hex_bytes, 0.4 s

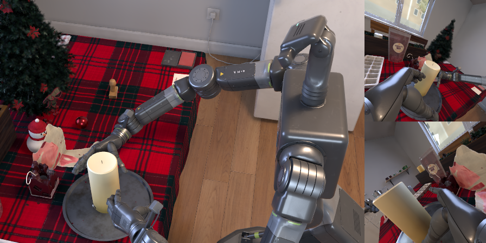R -223 1220 1034, 13 25 -96, -98 -12 -16, 96, tips -4 -26 114, 25 132 109, 4 139 114, -16 134 108, -36 121 88. L -104 1127 848, 20 49 85, 95 11 -29, 93, tips 15 8 124, 21 -101 126, 4 -100 125, -13 -101 122, -28 -100 104. Camera 1316, 2 69 72, 100 -3 0

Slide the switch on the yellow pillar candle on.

94683F4FC85256E8F300080080080080080080080080080080080080080080080080580380280080080006E800800800800800800800800800800800800800800800
